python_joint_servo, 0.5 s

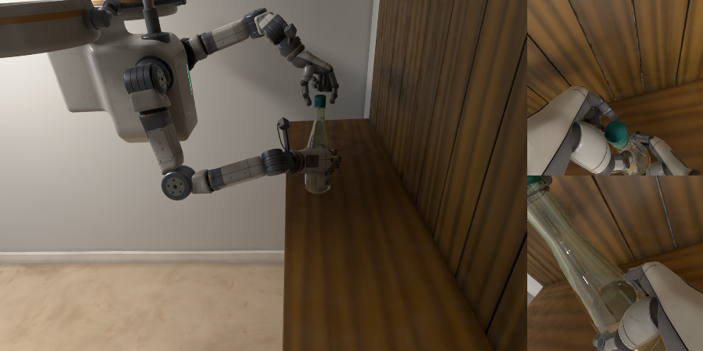R joints 8 15 -1 97 65 -51 23, 504 -77 113, 13 90 -42, 99 -14 1, 64, tips 16 4 125, 22 81 125, 4 84 126, -12 86 122, -27 84 110. L joints 106 11 -93 90 68 -74 101, 502 -93 291, 5 -34 -94, -98 -19 1, 32, tips 15 -15 124, 15 -80 125, 6 -44 71, -10 -41 62, -22 -40 56. Torso joints 876. Camera 427 -1026 599, -9 86 -50, 100 7 -7
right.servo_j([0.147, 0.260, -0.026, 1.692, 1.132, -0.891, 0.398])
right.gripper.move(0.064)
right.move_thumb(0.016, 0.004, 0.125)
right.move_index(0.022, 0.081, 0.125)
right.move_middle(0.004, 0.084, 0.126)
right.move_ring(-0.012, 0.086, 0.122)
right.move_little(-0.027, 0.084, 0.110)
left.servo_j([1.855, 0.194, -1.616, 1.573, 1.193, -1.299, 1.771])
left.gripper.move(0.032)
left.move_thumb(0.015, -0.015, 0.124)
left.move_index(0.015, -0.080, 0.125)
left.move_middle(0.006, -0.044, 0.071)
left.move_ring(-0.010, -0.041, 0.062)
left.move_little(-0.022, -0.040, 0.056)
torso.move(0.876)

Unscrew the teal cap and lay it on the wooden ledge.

right.servo_j([0.150, 0.260, -0.025, 1.679, 1.140, -0.891, 0.390])
right.gripper.move(0.049)
right.move_thumb(0.016, 0.056, 0.116)
right.move_index(0.021, 0.050, 0.118)
right.move_middle(0.005, 0.066, 0.122)
right.move_ring(-0.012, 0.077, 0.121)
right.move_little(-0.027, 0.080, 0.110)
left.servo_j([1.679, 0.284, -1.438, 1.302, 1.660, -1.039, 0.516])
left.gripper.move(0.031)
left.move_thumb(0.015, -0.016, 0.124)
left.move_index(0.015, -0.078, 0.125)
left.move_middle(0.006, -0.043, 0.074)
left.move_ring(-0.010, -0.041, 0.065)
left.move_little(-0.022, -0.040, 0.058)
torso.move(0.877)
